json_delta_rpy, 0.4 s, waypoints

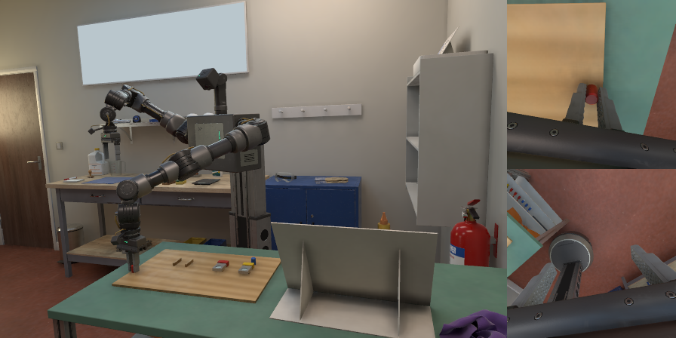R 454 -365 390, 0 0 -100, 0 -100 0, 110. L 659 166 25, 0 0 -100, 21 -98 0, 17. Base. Camera 1289 1417 557, -71 -69 -14, -69 72 -4

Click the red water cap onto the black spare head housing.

{"right": {"position": {"x": 0.0, "y": -0.1, "z": 0.0}}, "left": {"position": {"x": 0.1, "y": 0.1, "z": 40.4}, "rotation": {"roll": 0.0, "pitch": -0.1, "yaw": 0.0}, "grip": 0.00}}
